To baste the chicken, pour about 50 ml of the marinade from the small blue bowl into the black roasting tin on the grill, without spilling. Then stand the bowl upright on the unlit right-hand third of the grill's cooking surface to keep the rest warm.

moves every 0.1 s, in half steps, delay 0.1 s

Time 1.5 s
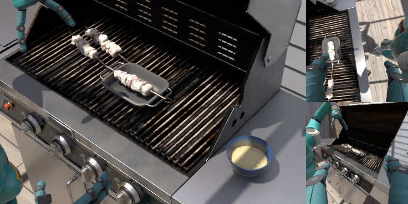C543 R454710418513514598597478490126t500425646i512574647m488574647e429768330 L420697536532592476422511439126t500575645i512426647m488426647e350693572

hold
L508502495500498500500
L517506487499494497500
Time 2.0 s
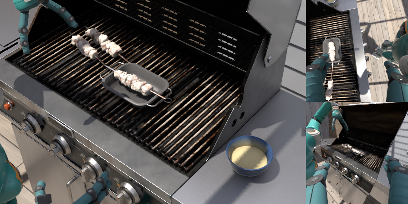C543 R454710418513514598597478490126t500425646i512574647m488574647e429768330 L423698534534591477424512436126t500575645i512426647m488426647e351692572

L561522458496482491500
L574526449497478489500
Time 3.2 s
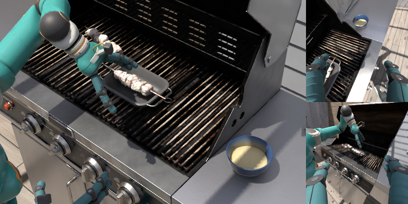C543 R454710418514514598597478490126t500425646i512574647m488574647e429768330 L474716500563578498475519405126t500575645i512426647m488426647e417700569

L581530445497470486500
L580530446495470485500e571500431
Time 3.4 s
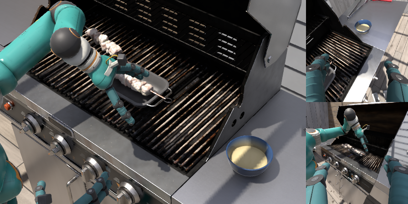C543 R454710418513514598597478490126t500425646i512574647m488574647e429768330 L484719494566575504486518403126t500575645i512426647m488426647e429702562

L582530447496470483500e560492429
L582530447498470485500
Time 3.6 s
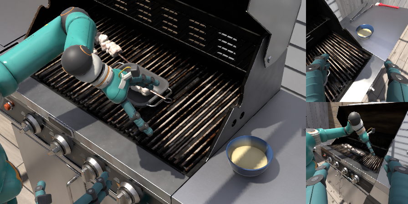C543 R454710418513514598597478490126t500425646i512574647m488574647e429768330 L493722488570571511499517401126t500575645i512426647m488426647e437702554

L583530446497470486500e556502417
L583530446495470485500e548494412
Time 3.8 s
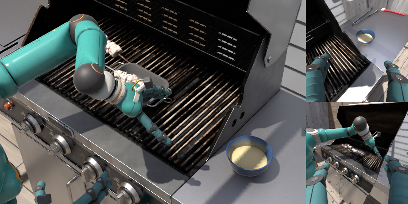C543 R454710418513514598597478490126t500425646i512574647m488574647e429768330 L502726482571568518511516402126t500575645i512426647m488426647e444703545

L584530448496470483500
L584534451495470485500
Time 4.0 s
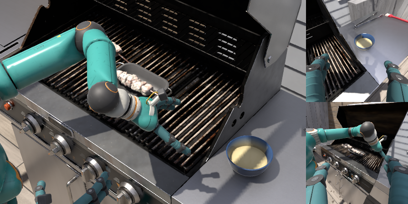C543 R454710418513514598597478490126t500425646i512574647m488574647e429768330 L511728476572564526523513404126t500575645i512426647m488426647e450702535

L586536452495470485500e533508398
L586538457497468486500e523504394
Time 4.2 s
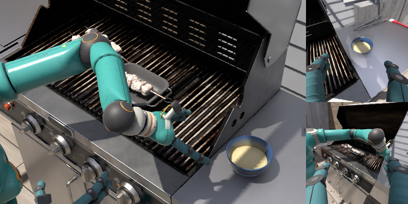C543 R454710418513514598597478490126t500425646i512574647m488574647e429768330 L520732470572561533535510407126t500575645i512426647m488426647e454704525

L581534463495470485500
L575536471495474485500
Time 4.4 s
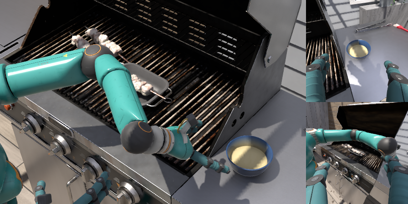C543 R454710418513514598597478490126t500425646i512574647m488574647e429768330 L530736465571557541546506412126t500575645i512426647m488426647e457704512

L560536483497478489500
L545528492498484492500
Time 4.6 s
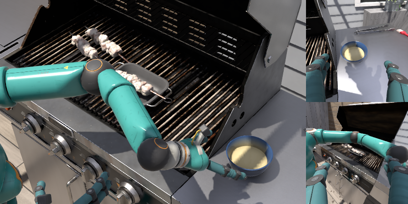C543 R454710418513514598597478490126t500425646i512574647m488574647e429768330 L537740462569555547555502417126t500575645i512426647m488426647e459708501

L528518501499490494500
hold
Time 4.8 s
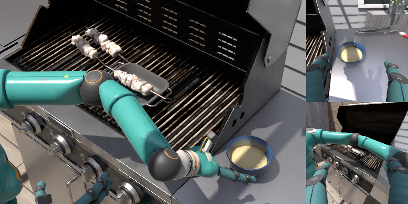C543 R454710418513514598597478490126t500425646i512574647m488574647e429768330 L541743461568553551560501420126t500575645i512426647m488426647e459710494

L503502502
L501502503
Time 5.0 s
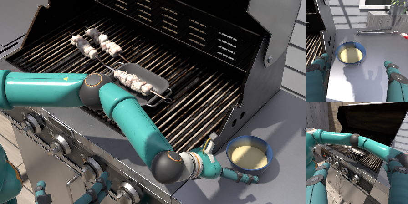C543 R454710418513514598597478490126t500425646i512574647m488574647e429768330 L542743461568553551560500420126t500575645i512426647m488426647e458711492

hold
L503506507
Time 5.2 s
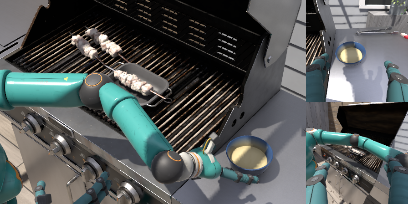C543 R454710418513514598597478490126t500425646i512574647m488574647e429768330 L542743462568553551560500420126t500575645i512426647m488426647e459711492

L508514514
L513526525
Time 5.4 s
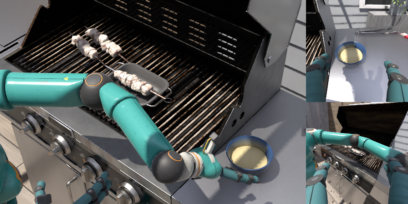C543 R454710418513514598597478490126t500425646i512574647m488574647e429768330 L543744462568553551560500420126t500575645i512426647m488426647e459712492

L517536534
L522540540
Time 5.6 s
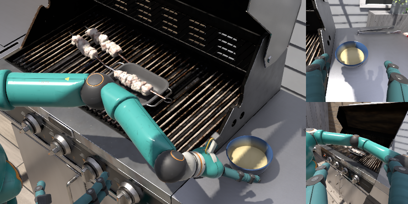C543 R454710418513514598597478490126t500425646i512574647m488574647e429768330 L544747465568553551560500420126t500575645i512426647m488426647e459713494

L528542543
L526540537
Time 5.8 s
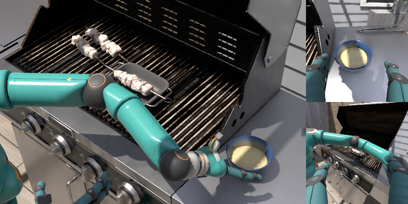C543 R454710418513514598597478490126t500425646i512574647m488574647e429768330 L547752470568553551561500420126t500575645i512426647m488426647e459715497

L527536533
L521526527
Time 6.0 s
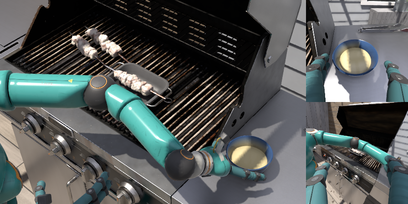C543 R454710418513514598597478490126t500425646i512574647m488574647e429768330 L550756474568553551561500420126t500575645i512426647m488426647e459718498

L514518518
L508510510
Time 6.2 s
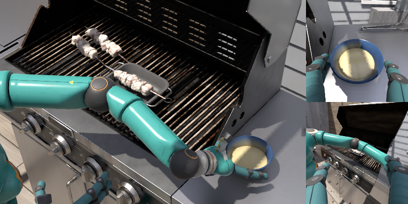C543 R454710418513514598597478490126t500425646i512574647m488574647e429768330 L552759477568553551561500420126t500575645i512426647m488426647e459720499

L503504502
hold
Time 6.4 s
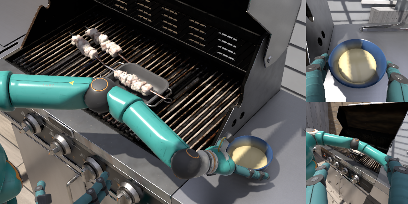C543 R454710418513514598597478490126t500425646i512574647m488574647e429768330 L553760478568553551561500420126t500575645i512426647m488426647e459721499

L500500500
Lt500499500i500501500m500501500
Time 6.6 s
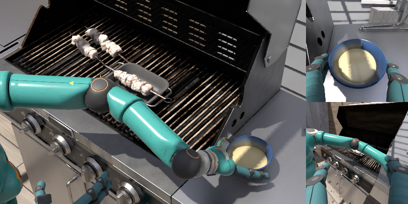C543 R454710418513514598597478490126t500425646i512574647m488574647e429768330 L553760478568553551561500420126t500575645i512426647m488426647e459721499

Lt500495500i500505500m500505500
hold
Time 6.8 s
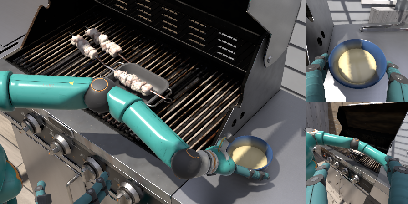C543 R454710418513514598597478490126t500425646i512574647m488574647e429768330 L553760478568553551560500420126t500574646i512427647m488427647e459721499

Lt500495500i500505500m500505500
Lt500496500i500504500m500504500
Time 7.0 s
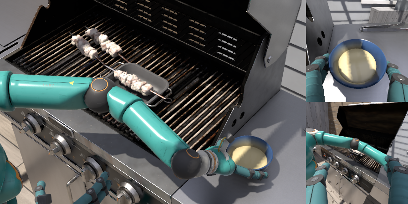C543 R454710418513514598597478490126t500425646i512574647m488574647e429768330 L553760478568553551560500420122t500570646i512431647m488431647e459721499

Lt500496500i500505500m500505500
Li500504500m500504500
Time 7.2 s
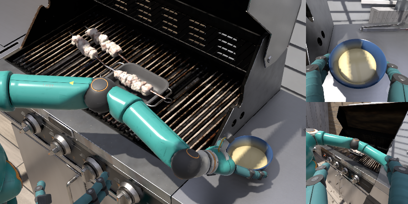C543 R454710418513514598597478490126t500425646i512574647m488574647e429768330 L553760478568553551560500420117t500568646i512433647m488434647e459721499

Lt500497500i500499500m500504500
Lm500504500
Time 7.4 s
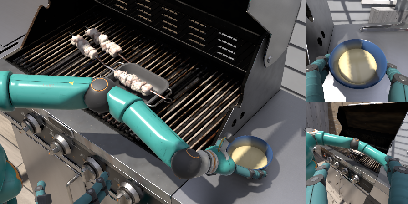C543 R454710418513514598597478490126t500425646i512574647m488574647e429768330 L553760478568553551561500420113t500566646i512435647m488436647e459721499

Lt500497500m500504500
Lt500502500m500504500
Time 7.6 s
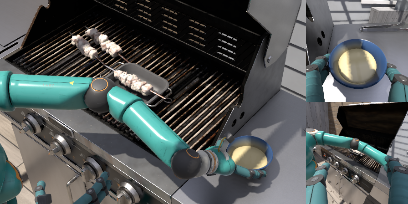C543 R454710418513514598597478490126t500425646i512574647m488574647e429768330 L553760478568553551560500420112t500565646i512433647m488439647e459721499

Lm500504500
Lm500504500
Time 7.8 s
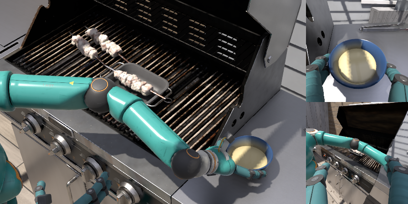C543 R454710418513514598597478490126t500425646i512574647m488574647e429768330 L553760478568553551561500420112t500566646i512433647m488441647e459721499

Lm500504500
Lt500490502i500507502m500506501
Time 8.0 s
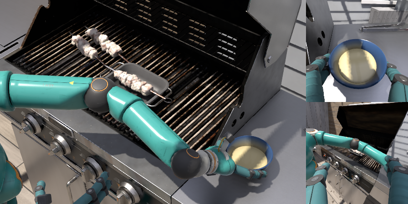C543 R454710418513514598597478490126t500425646i512574647m488574647e429768330 L553760478568553551561500420112t500567646i512433647m488442647e459721499

Lt500474502i500518503m500516501
Lt500461500i500529503m500527500
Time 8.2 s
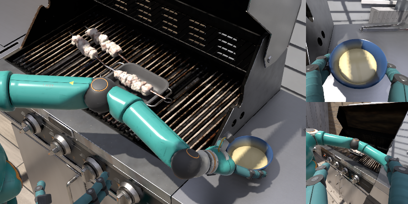C543 R454710418513514598597478490126t500425646i512574647m488574647e429768330 L553760478568553551560500420108t500565646i512435647m488443647e459721499

L498494499t500461499i500530502m500530499
L497484498t500462498i500531502m500532499
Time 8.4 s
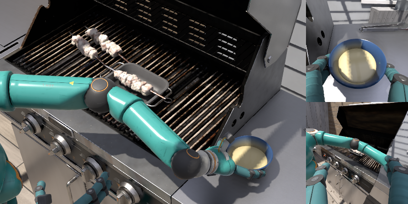C543 R454710418513514598597478490126t500425646i512574647m488574647e429768330 L553760478568553551560500420105t500561646i512436647m488443647e459721499

L496466495
L492452490
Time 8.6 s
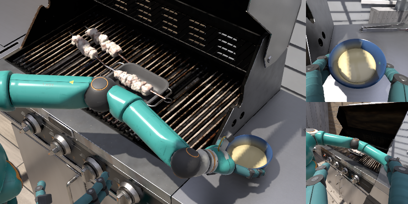C543 R454710418513514598597478490126t500425646i512574647m488574647e429768330 L552758477568553551560500420104t500561646i512436647m488443647e459720499

L483442482
L473438476
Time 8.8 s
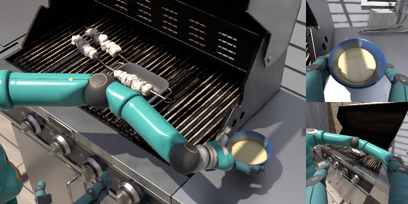C543 R454710418513514598597478490126t500425646i512574647m488574647e429768330 L551752476568553551560500420104t500561646i512436647m488443647e459717499

L462442470
L454448464
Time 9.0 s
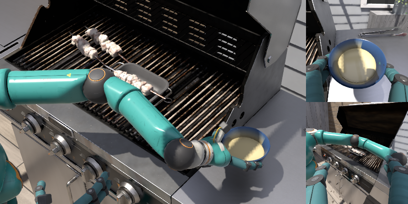C543 R454710418513514598597478490126t500425646i512574647m488574647e429768330 L548746473568553551560500420104t500561646i512436647m488443647e459713499

L443456474500502500500
L430464492500504500500e494464543
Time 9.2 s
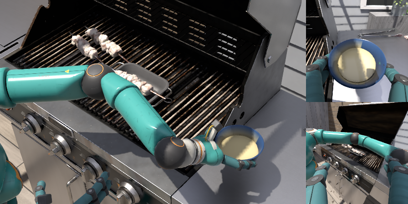C543 R454710418513514598597478490126t500425646i512574647m488574647e429768330 L542740469568553551560500420104t500561646i512436647m488443647e459710500

L421474517500506500500e489458566
L420486542500508500500e483464588
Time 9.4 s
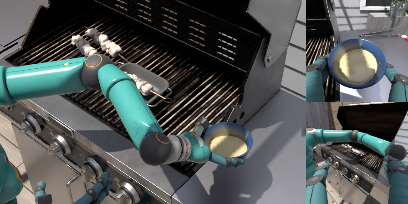C543 R454710418513514598597478490126t500425646i512574647m488574647e429768330 L534737469569553549558500418104t500561646i512436647m488443647e458706504

L419496558500510500500e474462599
L417504569501512503500e465468606
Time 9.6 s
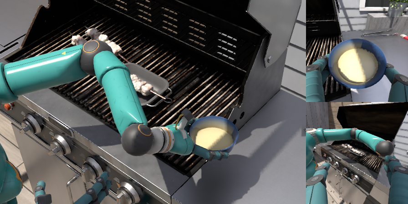C543 R454710418513514598597478490126t500425646i512574647m488574647e429768330 L525735474572552546555499416104t500561646i512436647m488443647e456702514

L420504575499516502500e456476609
L423504582499518502500e445486616
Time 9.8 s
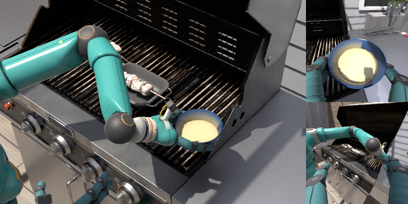C543 R454710418513514598597478490126t500425646i512574647m488574647e429768330 L516736482574552542550500413104t500561646i512436647m488443647e453698525

L432502587501520503500
L442496594499522502500
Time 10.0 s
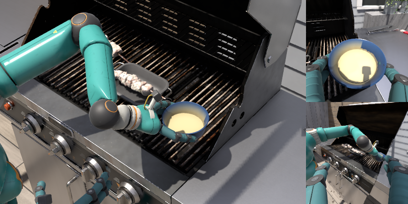C543 R454710418513514598597478490126t500425646i512574647m488574647e429768330 L508736491577552536543500410104t500561646i512436647m488443647e447697538

L451496599499522502500
L457494603502522501500
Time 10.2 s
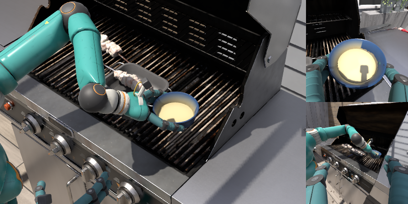C543 R454710418513514598597478490126t500425646i512574647m488574647e429768330 L502736501580553529535499406104t500561646i512436647m488443647e437696552

L460494602502520501500
L458494601499518502500
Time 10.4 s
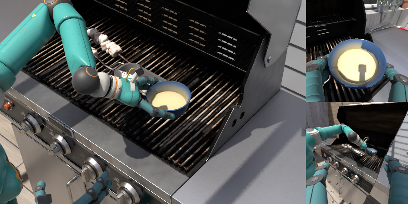C543 R454710418513514598597478490126t500425646i512574647m488574647e429768330 L498735513582552523527500404104t500561646i512436647m488443647e423697564

L452492597500516504500
L444492595499514509500
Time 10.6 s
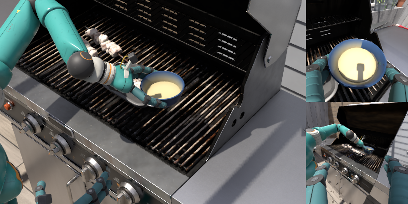C543 R454710418513514598597478490126t500425646i512574647m488574647e429768330 L493735523583553517520500402104t500561646i512436647m488443647e407697573

L439492591497512512500
L435492587498512515500
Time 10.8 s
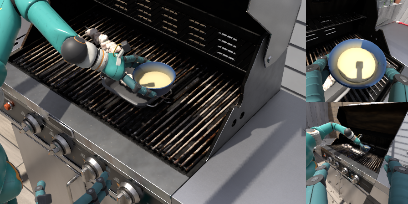C543 R454710418513514598597478490126t500425646i512574647m488574647e429768330 L487735534581557512515500401104t500561646i512436647m488443647e390697578

L428494578498510515500
L422498569499508516500
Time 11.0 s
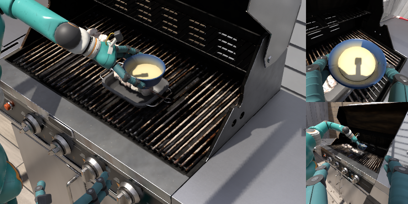C543 R454710418513514598597478490126t500425646i512574647m488574647e429768330 L479734543578562508510500401104t500561646i512436647m488443647e374697578

L419504555499508516500e397512481
L420510538499506513500e410516477
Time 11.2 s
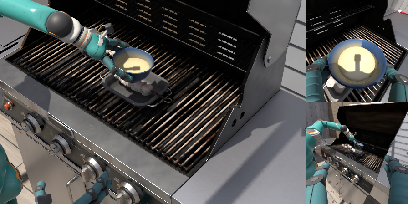C543 R454710418513514598597478490126t500425646i512574647m488574647e429768330 L470734550575566505507500400104t500561646i512436647m488443647e361697577

L429512527501504510500e426514475
L442510525500502507500e439514477
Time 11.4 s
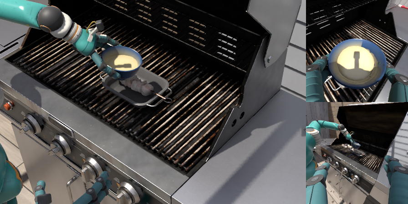C543 R454710418513514598597478490126t500425646i512574647m488574647e429768330 L462736553572570503505499400104t500561646i512436647m488443647e350699574

L459504524500502504500
L475502522501500503500
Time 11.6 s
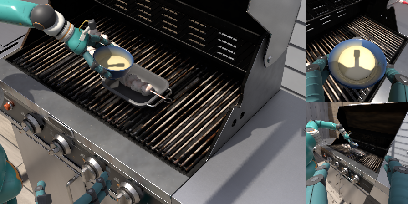C543 R454710418513514598597478490126t500425646i512574647m488574647e429768330 L456737556570571502504500400104t500561646i512436647m488443647e343700571

L487500513
hold
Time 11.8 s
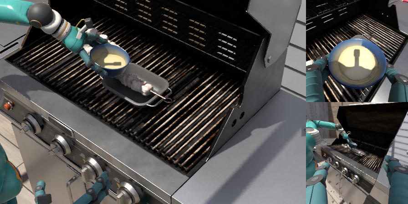C543 R454710418513514598597478490126t500425646i512574647m488574647e429768330 L454737558570572503504500400104t500561646i512436647m488443647e340701570

L499498502
hold
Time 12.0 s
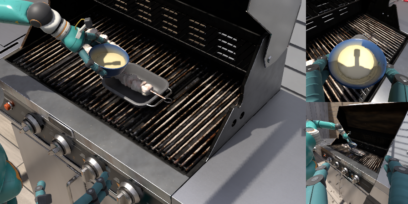C543 R454710418513514598597478490126t500425646i512574647m488574647e429768330 L453737558570572503504500400104t500561646i512436647m488443647e339701569

hold
hold
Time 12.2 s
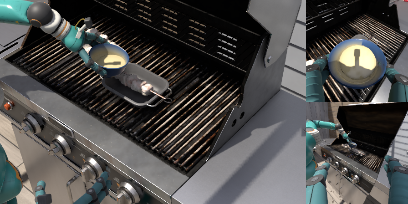C543 R454710418513514598597478490126t500425646i512574647m488574647e429768330 L453737559570572503504500400104t500561646i512436647m488443647e339701569

hold
hold
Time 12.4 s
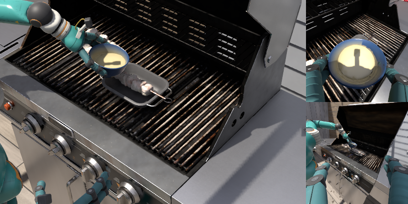C543 R454710418513514598597478490126t500425646i512574647m488574647e429768330 L453737559570572503504500400104t500561646i512436647m488443647e339701569

hold
hold
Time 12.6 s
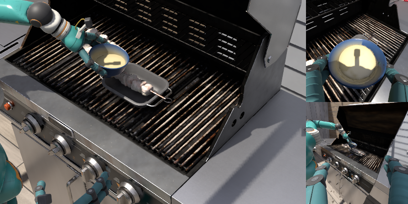C543 R454710418513514598597478490126t500425646i512574647m488574647e429768330 L453737559570572503504500400104t500561646i512436647m488443647e339701569

hold
hold
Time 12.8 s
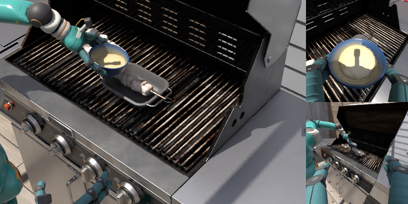C543 R454710418513514598597478490126t500425646i512574647m488574647e429768330 L453737559570572503504500400104t500561646i512436647m488443647e339701569

hold
hold
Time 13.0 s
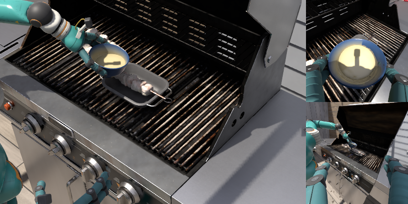C543 R454710418513514598597478490126t500425646i512574647m488574647e429768330 L453737559570572503504500400104t500561646i512436647m488443647e339701569

hold
hold
